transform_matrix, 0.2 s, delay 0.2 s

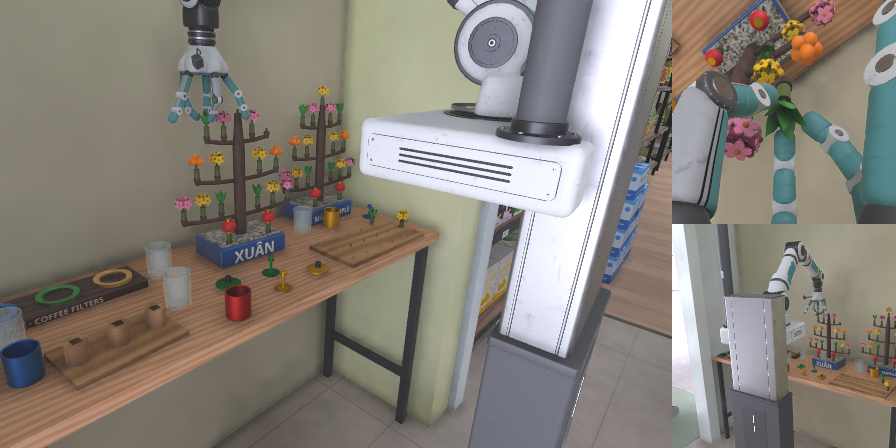R 691 79 368, 0 0 -100, 99 -12 0, 27, tips 0 -21 146, 95 -31 143, 13 17 146, -13 18 146, -89 -29 145. Base. Camera -183 727 500, 56 -75 -34, -79 -61 5
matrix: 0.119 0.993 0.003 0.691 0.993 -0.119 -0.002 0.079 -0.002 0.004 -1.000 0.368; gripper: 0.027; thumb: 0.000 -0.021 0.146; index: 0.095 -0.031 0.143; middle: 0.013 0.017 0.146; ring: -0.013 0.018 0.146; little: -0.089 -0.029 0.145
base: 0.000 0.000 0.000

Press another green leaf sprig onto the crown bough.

matrix: 0.119 0.993 0.003 0.691 0.993 -0.119 -0.002 0.085 -0.002 0.004 -1.000 0.360; gripper: 0.012; thumb: 0.000 0.008 0.126; index: 0.100 -0.032 0.140; middle: -0.005 -0.006 0.128; ring: 0.004 -0.005 0.128
